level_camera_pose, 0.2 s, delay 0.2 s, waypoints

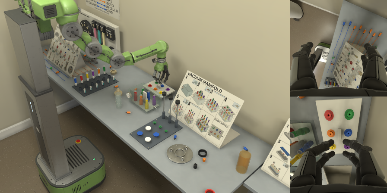R 108 1095 1745, 1 100 -1, 77 0 63, 21, tips 18 -18 146, 18 19 147, -18 19 146, -18 -18 146. L -925 919 2257, 0 100 -1, 54 0 84, 126, tips 18 74 147, 18 -74 147, -18 -74 147, -18 74 147. Base. Camera 1204, 0 58 82, 100 0 0
R527774686501600499577500563021t500500500i500500500m500500500r500500500 L269730814500600499554500584126t500500500i500500500m500500500r500500500 B500500500

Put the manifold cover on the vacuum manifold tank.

R527775688501600500577500564021
